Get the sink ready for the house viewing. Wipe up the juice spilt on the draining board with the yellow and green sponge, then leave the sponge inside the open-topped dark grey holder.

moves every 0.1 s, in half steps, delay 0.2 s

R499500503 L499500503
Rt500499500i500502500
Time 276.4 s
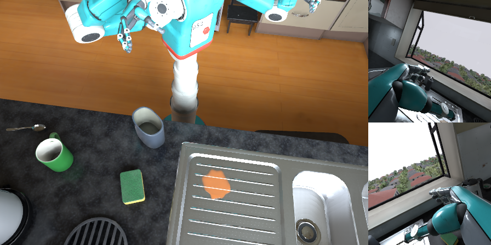C561 R481587350559525423422494438063t510492581i514569582m503570583r492570580l481569568e435613392 L575600402435511425428523566064t510508581i514431582m503430583r492430580l481431568e589649464

Rt500495498i500507497m500504498r500502499
Rt500489494i500513493m500510495r500507496l500504498
Rt499486491i500515491m500515491r500513492l499508494
Rt500487490i500512490r500514491l498513489
Ri500508493m500509492l499510491
Ri500505495r500507495l499508491
Ri500502497
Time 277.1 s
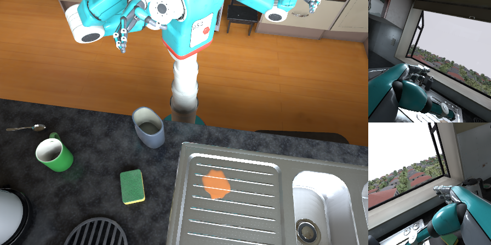C561 R481587350559525423422494438063t510477572i514584574m503584574r492583572l480578561e435613392 L575600402435511425428523566064t510508581i514431582m503430583r492430580l481431568e589649464

Ri500501499m500501499r500502498
R498500501
R496506491504502498500
R495518474511502495500e503508492
R494534455521504493500e504510489
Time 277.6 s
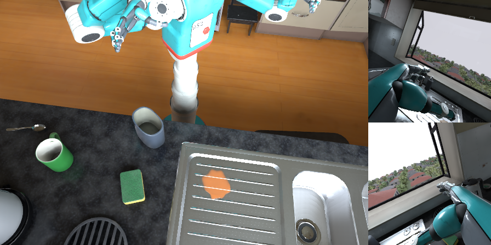C561 R481588350559525423422494438063t510475570i514588570m502588570r492588568l480583555e435614391 L575600402435511425428523566064t510508581i514431582m503430583r492430580l481431568e589649464

R492552436527508493500e508514483
R490574421534512492500e510520478
R486598412539514494500e513526475
R484618411540516498500e517530473
R482638417541518504500
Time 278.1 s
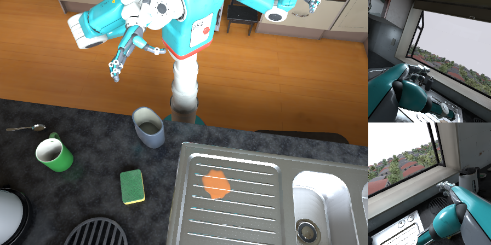C561 R480601334556539427418513444063t510475570i514588570m502588570r492588568l480583555e437618387 L575600402435511425428523566064t510508581i514431582m503430583r492430580l481431568e589649464

R477654427542520510500 L500498504
R475664441540520518500e527538471 Le500500500
R471664458536518524500e526536474
R467652475532516528500e526532476
R462638488528512529500e524530481
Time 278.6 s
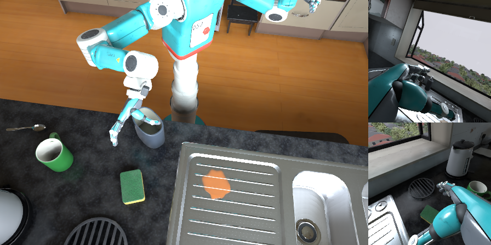C561 R474640314540567438409523465063t510475570i514588570m502588570r492588568l480583555e443626380 L575600402435511425428523566064t510508581i514431582m503430583r492430580l481431568e590648464

R462614497523508529500e523526483
R465592504518506527500e520522487
R472568506512504523500e520520487
R479544507507502517500e514514492
R488522507504500509500
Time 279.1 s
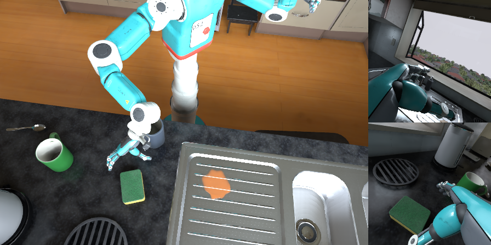C561 R465670312518585451403507476063t510475570i514588570m502588570r492588568l480583555e447631377 L575600402435511425428523566064t510508581i514431582m503430583r492430580l481431568e590648464

R495506504502500504500
hold
hold
hold
hold
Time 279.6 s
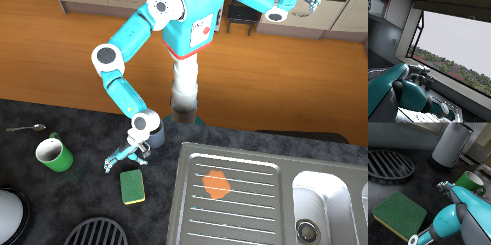C561 R462676312511588454403500477063t510475570i514588570m502588570r492588568l480583555e448633376 L575600402435511425428523566064t510508581i514431582m503430583r492430580l481431568e589648464

R500496504
R501496506
R501496506
hold
hold
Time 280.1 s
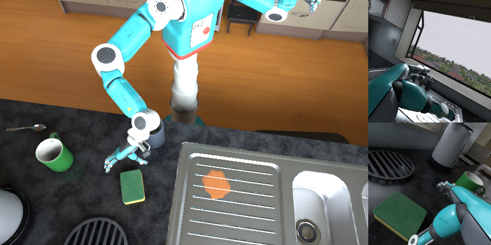C561 R462676313511588454403500477063t510475570i514588570m502588570r492588568l480583555e448633377 L575600402435511425428523566064t510508581i514431582m503430583r492430580l481431568e589648464

R500510500t500503503i500493506m500493506r500493505l502494507
R501524497t500509508i500488509m500488509r500488509l502491509
R502538495t500510508i500497502m500499501r500494504l501497504
R503548492t500513507i500494503m500497501r500495503l500498502
R503550492t500500499i500496502m500496502r500497502l500498502
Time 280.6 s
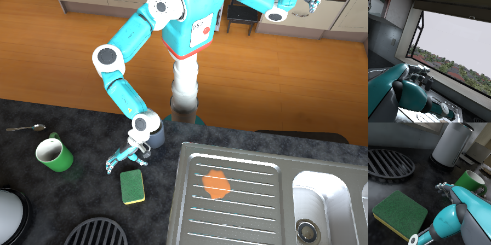C561 R462679312511588454403500477063t510480575i514580576m503580577r492580574l481576562e450635376 L575600402435511425428523566064t510508581i514431582m503430583r492430580l481431568e589648464

R503546497t500501500m500495503
R500534500t500497499m500496503
R501520502t500503501m500501500
R499508503t501513504i500491503m500496501
R500502504t500499499i500501500m500499501
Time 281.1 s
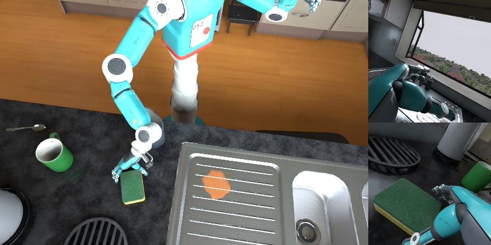C561 R462691310511588454403500477063t510485578i514575579m503577579r492576577l481574564e454640374 L575600402435511425428523566064t510508581i514431582m503430583r492430580l481431568e589648464

Rt500501500i500499500m500499500
Rt500494498i500504498m500501500
Ri500502499l500501499
Rt500506503i500491504m500489504r500487503l500487508
Rt500510504i500490504
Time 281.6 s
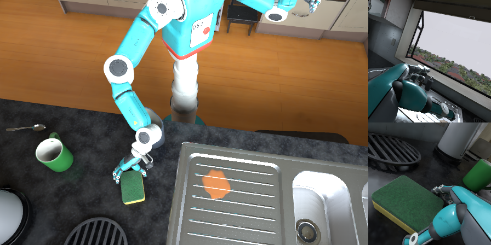C561 R462692310511588454403500477063t510488579i514574579m503576579r492576577l481574564e454640374 L575600402435511425428523566064t510508581i514431582m503430583r492430580l481431568e589648464

Rt500512503i500489503m500489503l500488506
Rt500510502i500493501m500489501r500493501
Ri500494500m500495500r500494500l500497501
Rt499504500i500494500m500495500r500494500
Rt499504500i500494500m500495500r500495500
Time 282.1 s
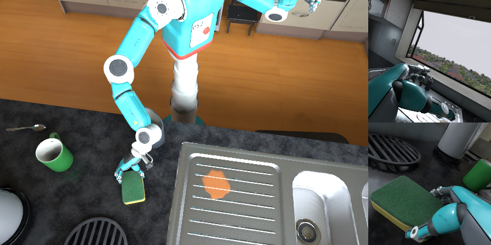C561 R462692310511588454403500477057t510497582i514564583m503563583r492563580l482558572e454640374 L575600402435511425428523566064t510508581i514431582m503430583r492430580l481431568e589648464

Rt500506500i500494500m500495500
Rt500508501m500495500r500496500
hold
Rm500499500r500494500l500497499
Rt500512501i500494501m500498500
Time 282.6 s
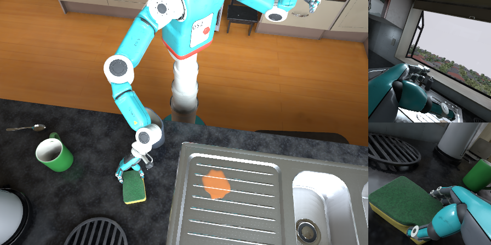C561 R462692310511588454403500477050t510498582i514558582m503558583r492558580l482557573e454640374 L575600402435511425428523566064t510508581i514431582m503430583r492430580l481431568e589648464

hold
Ri500494500
hold
hold
Rt499510500m500498500r500496500
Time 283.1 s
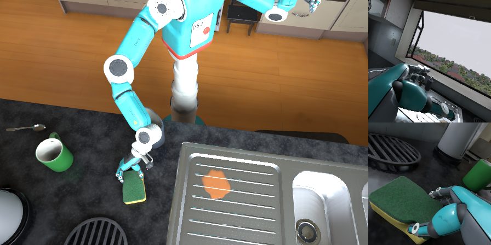C561 R462691310511588454403500477045t511501582i514556583m503557583r492556580l482554572e454640374 L575600402435511425428523566064t510508581i514431582m503430583r492430580l481431568e589648464

R505490502l500499500
R513472501i500495500
R530462500500492500500r500496500
R556466498500480500500t500510500
R575476496500470500500
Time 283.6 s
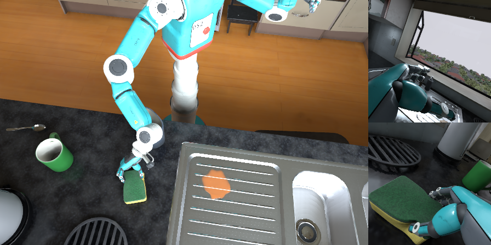C561 R464688310511588455403500477043t510503582i514555583m503556583r491555580l482553572e454639374 L575600402435511425428523566064t510508581i514431582m503430583r492430580l481431568e589648464

R583490495498466501500l500499500
R583498495498464501500e535506485
R582502493500464500500
R580502494500464500500
R580504494499464498500
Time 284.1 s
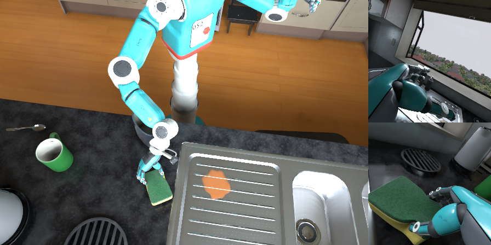C561 R482685308521588458411500454042t511504583i514555583m503556583r491554581l482552572e459640372 L575600402435511425428523566064t510508581i514431582m503430583r492430580l481431568e590649464

R578510495499468498500m500498500
R574522494500472500500
R560530498500478500500
R539528500
R519520503500496500500
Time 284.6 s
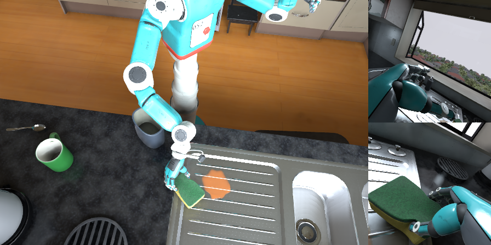C561 R505689305534588468430500428041t511504583i514555583m503555583r491554581l482552572e473644369 L575600402435511425428523566064t510508581i514431582m503430583r492430580l481431568e590648464

hold
Rr500496500
hold
hold
R511500506
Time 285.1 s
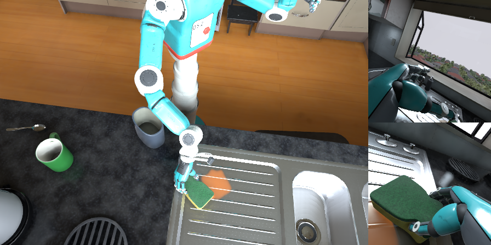C561 R508692305535588469433500426041t511504583i514555583m502555583r491554581l482552572e476645369 L575600402435511425428523566064t510508581i514431582m503430583r492430580l481431568e590649464

R525500509
R542500510
R553500512
R559498516
R559498516
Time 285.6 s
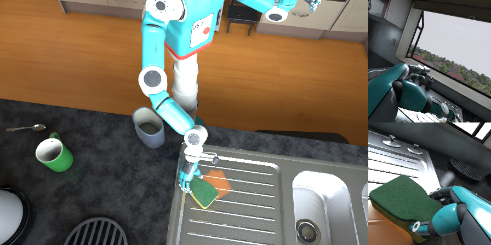C561 R515693306535589469433500426041t511504583i514555583m502555583r491554581l482552572e483646370 L575600402435511425428523566064t510508581i514431582m503430583r492430580l481431568e590649464

R557498521
R553498527
R544498537
R533500547m500499499e505502502
R514500548e484502498
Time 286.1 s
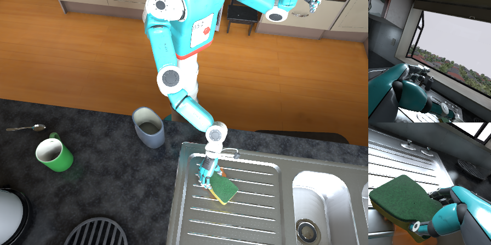C561 R529692310535589469433500426041t511504583i514555583m502555583r491554581l482552572e493647371 L575600402435511425428523566064t510508581i514431582m503430583r492430580l481431568e590648464

R492498543e469502494
R465500530i500495500
R444500517
R435500511
R435500511
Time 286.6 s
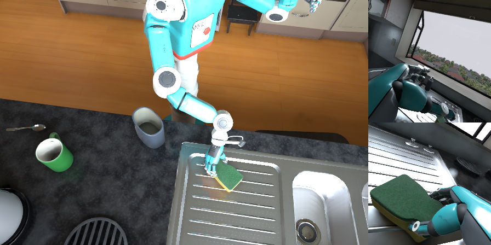C561 R531692319535588469433500426042t512504583i514555583m502555582r491553581l482552572e486647370 L576600402435510425428523566064t510508581i514431582m503430583r492430580l481431568e590649464

R435500511
R439500511
R453500507
R469500505
R484498503
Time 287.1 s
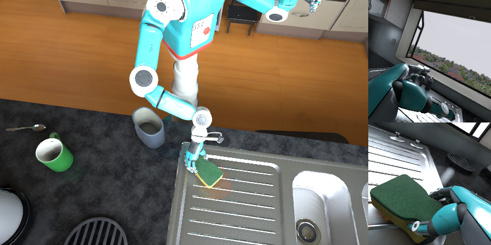C561 R514692322535588469433500426041t512504583i514555583m502555582r491553581l482552572e468646371 L575600402435511425428523566064t510508581i514431582m503430583r492430580l481431568e590649464

hold
hold
hold
R499496503 L497494503
R499484503e503502507 L497484503e500482504
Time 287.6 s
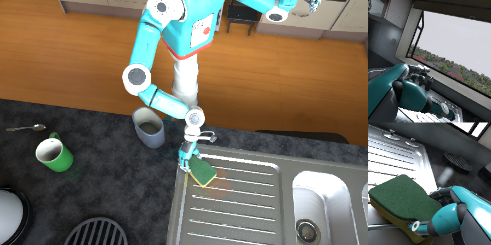C561 R511692322535588469433500426041t512504583i514555583m502555582r491553581l482552572e466645371 L575600402435511425428523566064t510508581i514431582m503430583r492430580l481431568e590649464

R498468501e502498514 L497468503e500464511
R497454503497500499500e502492519 L497454503e502448510
R497446503e503486516 L497446503e504444505
R499446503e506482515 L499448503e503446503
R501454502e509478511 L499456503e500454504
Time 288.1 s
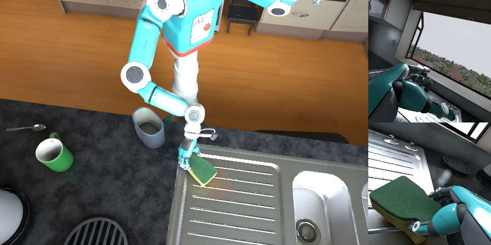C561 R511685322535588468433500426041t511504583i514555583m502555582r491553581l482552572e466643374 L575592402435511425428523566064t510508581i514431582m503430583r492430580l481431568e590638466

R499456503e509478511 L499458503e500456504
R499458503e510480513 L499460503e500458504
R499458503e513482514 L499458503e500456504
R499458503e515482515 L499458503e500456504
R499464503e519486518 L499464503e497460508
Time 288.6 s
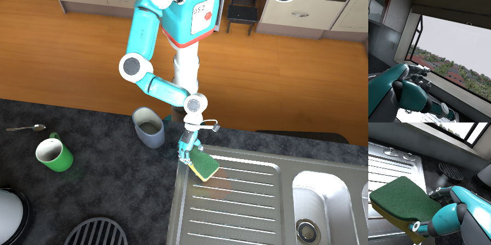C561 R511673322535588468433500426041t511504583i514555583m502555582r491553581l482552572e467638378 L575581402435511425428523566064t510508581i514431582m503430583r492430580l481431568e590626468

R499478503e522496521 L499478503e495472509
R497492503e518506516 Le496488506
Re512508508
R498498501500500500500 L498500501
hold
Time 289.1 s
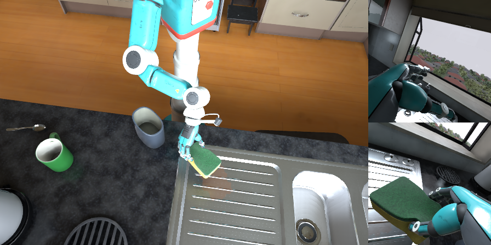C561 R511668322535588468433500426041t511504583i514555583m502555582r491553581l482552572e470637382 L575575402435510425428523566064t510508581i514431582m503430583r492430580l481431568e590620470

hold
R494494507501494506500
R491488510501488513500
R486482513500482520500
R480478515501478523500
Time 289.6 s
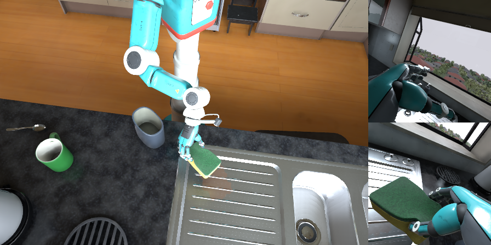C561 R511667323533589470435498424041t511504583i514555583m502555582r491553581l482552572e469637382 L575575402435511425428523566064t510508581i514431582m503430583r492430580l481431568e590620470

R478478516501476528500
R478478516501474528500
R480476515501474528500
R479476518501474528500
R479478518501474528500
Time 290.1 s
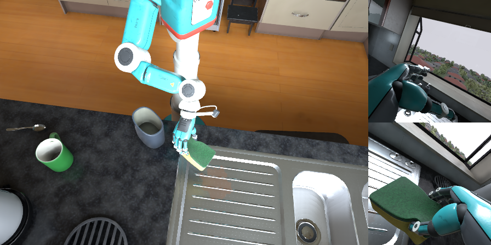C561 R506662326518595476454486412041t511504583i514555583m502555582r491553581l482552572e462633381 L575575402435511425428523566064t510508581i514431582m503430583r492430580l481431568e590620470

R479478518501474528500
R479478518501474528500
R479480518501474528500
R479482518501476528500
R477482518501476528500
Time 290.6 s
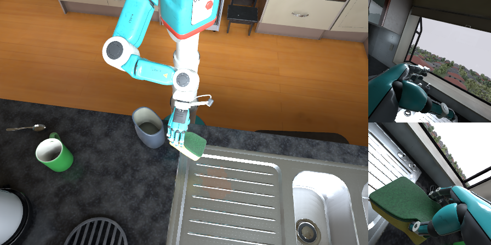C561 R500657330499598479480479404041t511504583i514555583m502555582r491553581l482552572e455627380 L575575402435511425428523566064t510508581i514431582m503430583r492430580l481431568e590620470

R477482518501474528500
R476482521500474526500
R476484521502474525500
R475486522503474527500
R475488522501474528500
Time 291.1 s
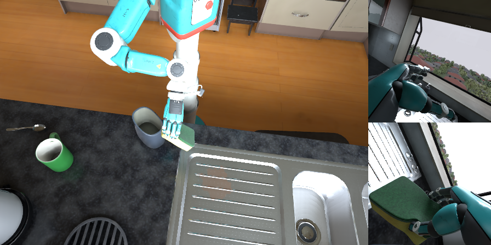C561 R494652335480595477508478403041t511504583i514555583m502555582r491553581l482552572e449620380 L575575402435511425428523566064t510508581i514431582m503430583r492430580l481431568e590620470

R473488523501476528500
R472490525501476528500
R470492526501474528500
R468496527501474528500
R468496527501474528500
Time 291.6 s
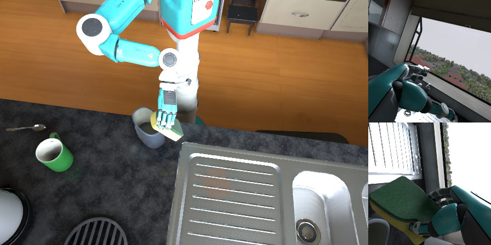C561 R487650340462588472535485407041t511504583i514555583m502555582r491553581l482552572e442610382 L575575402435511425428523566064t510508581i514431582m503430583r492430580l481431568e590620470

R466498528501474528500
R463500531501474528500
R461504532503476527500
R463506531502476525500
R470506526500482520500
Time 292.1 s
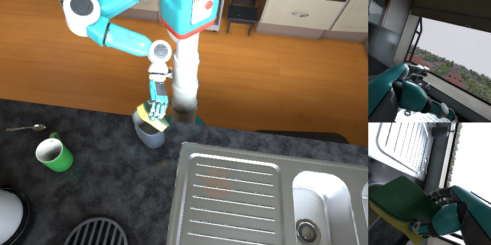C561 R478649346449577462558498418041t511504583i514555583m502555582r491553581l482552572e438596385 L575575402435511425428523566064t510508581i514431582m503430583r492430580l481431568e590620470

R477504518499488513500
R489502509501494506500
hold
R499498503
hold
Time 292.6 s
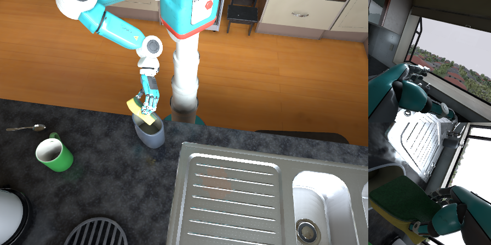C561 R472650350445571456567507426041t511504583i514555583m502555582r491553581l482552572e438590387 L575575402435511425428523566064t510508581i514431582m503430583r492430580l481431568e590620469

hold
hold
hold
R496500502
hold
